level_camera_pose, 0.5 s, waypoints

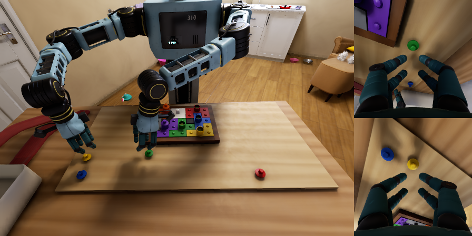R -338 437 357, 5 100 4, -53 0 85, 23, tips 19 -20 131, 19 20 131, -19 19 131, -19 -20 131. L -135 433 353, -28 95 -11, 39 1 -92, 23, tips 19 19 132, 19 -20 131, -19 -20 131, -19 19 131. Base. Camera 522, -3 67 74, 100 4 0
R416609339505600504447500585023t500500500i500500500m500500500r500500500 L466608338472595489539501408023t500500500i500500500m500500500r500500500 B500500500

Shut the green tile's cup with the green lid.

R414616338504600502447500585023 L465615337472595483553500415023m500500499
